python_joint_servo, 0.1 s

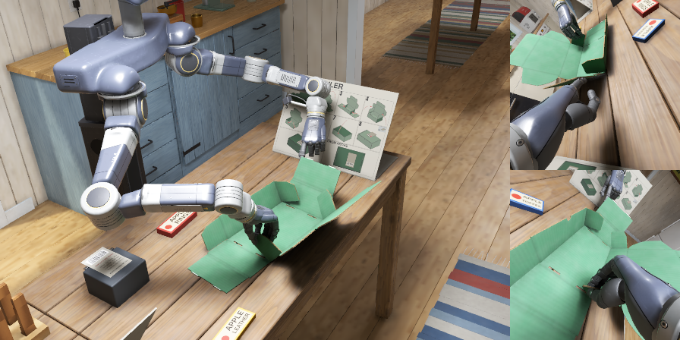R joints 74 64 -87 86 96 -71 -61, 454 -286 69, -2 1 -100, 40 92 0, 0, tips 16 39 124, 21 50 125, 5 52 124, -12 54 120, -27 53 109. L joints 45 69 -84 72 100 -73 -67, 516 165 77, 0 4 -100, -2 100 4, 0, tips 38 -83 86, 27 -143 97, 5 -40 64, -10 -38 59, -21 -37 55. Torso joints 536. Base. Camera 799 -1385 959, -25 83 -50, 96 26 -6
right.servo_j([1.296, 1.115, -1.525, 1.503, 1.680, -1.244, -1.057])
right.gripper.move(0.000)
right.move_thumb(0.016, 0.039, 0.124)
right.move_index(0.021, 0.050, 0.125)
right.move_middle(0.005, 0.052, 0.124)
right.move_ring(-0.012, 0.054, 0.120)
right.move_little(-0.027, 0.053, 0.109)
left.servo_j([0.777, 1.211, -1.471, 1.253, 1.749, -1.279, -1.175])
left.gripper.move(0.000)
left.move_thumb(0.038, -0.083, 0.086)
left.move_index(0.027, -0.143, 0.097)
left.move_middle(0.005, -0.040, 0.064)
left.move_ring(-0.010, -0.038, 0.059)
left.move_little(-0.021, -0.037, 0.055)
torso.move(0.536)
base.move(0.000, 0.000, 0.000)

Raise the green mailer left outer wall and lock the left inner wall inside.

right.servo_j([1.316, 1.107, -1.564, 1.551, 1.649, -1.196, -1.039])
right.move_thumb(0.020, 0.073, 0.105)
right.move_index(0.019, 0.027, 0.113)
right.move_middle(0.004, 0.045, 0.121)
right.move_ring(-0.012, 0.052, 0.119)
left.servo_j([0.707, 1.260, -1.462, 1.245, 1.751, -1.305, -1.140])
left.move_index(0.026, -0.144, 0.096)
left.move_ring(-0.010, -0.037, 0.058)
left.move_little(-0.020, -0.038, 0.054)
